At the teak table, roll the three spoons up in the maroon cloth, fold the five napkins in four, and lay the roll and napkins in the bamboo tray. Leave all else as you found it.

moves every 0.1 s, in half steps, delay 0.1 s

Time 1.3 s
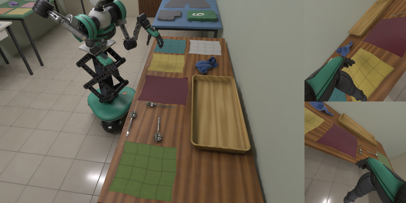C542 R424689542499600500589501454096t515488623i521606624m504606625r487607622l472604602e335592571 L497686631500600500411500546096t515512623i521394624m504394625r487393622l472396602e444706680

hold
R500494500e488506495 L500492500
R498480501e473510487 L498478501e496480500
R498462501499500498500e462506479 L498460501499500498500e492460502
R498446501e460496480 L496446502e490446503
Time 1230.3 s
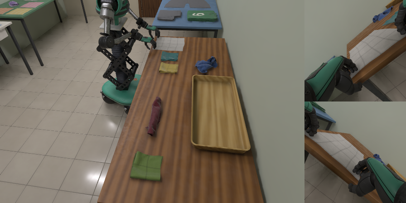C542 R491724695534594499594466496035t515521624i521571625m504573625r487572622l472574609e405675625 L501724751533594491409535523039t515480624i521427625m504426625r487427622l472424609e420663832

R494500501500500496500t500503500i500496500m500496500r500496500 L494498501498500496500t500496500i500504500m500505500r500504500l500504500
R494500501500500496500t500503500m500495500 L493498499498500496500t500497501
R495500503t500502501i500496500m500495500r500498500l500498500 L494498501t500496500i500504500m500505500r500504500l500505500
R495500503501500497500i500497500m500495500r500498500l500498500 L494498501500500496500t500496500i500504500m500505500
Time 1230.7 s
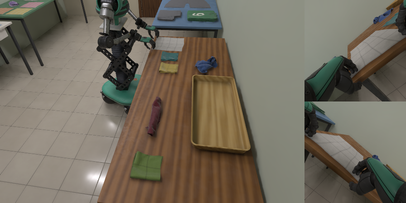C542 R490724695538593499593462497027t515526624i521567625m504569625r487567622l472569609e404675625 L500724752536593491410537523031t515476624i521431625m504430625r487432622l472429609e418663832

R494500501501500497500t500503500i500496500m500495500r500496500l500496500 L494498501t500495500i500504500r500504500l500505500
R494500501500500496500i500499500m500497500 L494500501498500496500i500504500m500505500l500503500e496498502
R494500501t500506498i500497499m500498499r500495500l500495500 L496498500498500496500t500498500i500501500m500501500r500505500l500505500e499498503
R496500502t499501500i500498500m500497500r500498500l500498500 L496500500t500491497i500505499m500503499r500505500l500505500
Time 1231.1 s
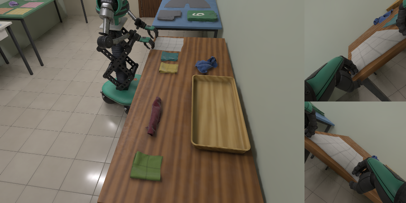C542 R489724696540592499592460497021t516529624i521564625m504566626r487563622l472565609e403674625 L499724752538592490411540522021t516471625i521435625m504435625r487436622l472434609e416662832

R496498502t499503500i500496500m500494499r500496500l500497500 L496498500t499496500i500504500m500504500
R496498502m500495500r500498500 L496498500m500504500
R494498501t500503501i500495500m500494500r500496500l500496500 L494496501t500500502i500503501m500504501r500503500l500503500
Rt500503500i500496500m500495500 Lt500497500i500504500m500505500
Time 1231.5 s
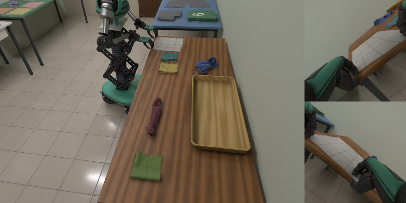C542 R489724696540591499591460497014t515532624i521560625m504562625r487559622l472562609e402675625 L498723752539591490411541522012t515466624i521440625m504438625r487440622l472439609e416662832

R496498500t500504500i500495500m500494500r500495500l500495500 L496498500i500502500m500501500r500504500l500504500
R496500500t500505500i500495500m500494499r500494500l500495500 L496498500t501488496i500506498m500504498r500505500l500505500
R496500500i500495500m500494499r500494500l500495500 L496498500t500495500i500505500m500505500r500505500
R496500502500500500500t500504500i500495500m500494499r500494500l501495500 L497498499r500506500l501505500
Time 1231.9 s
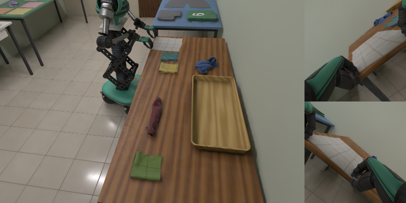C542 R488723696541591499591459497005t515536624i521555625m504558626r487554622l472557609e402674625 L497723752539591490411541522005t515462624i521443625m504442625r487445622l472443609e415661833

Rt500505500i500494499m500494500r500495500l501495500 Li500503501m500503501r500506500l501505500
Rt500505500i500494499m500494500l500495500 Lt500497501i500505500m500505500r500505500l500505500
Rt500506499m500498499l500497500 Lt500495500i500506499m500506500l500504500
Rt500508499 Lt500494500
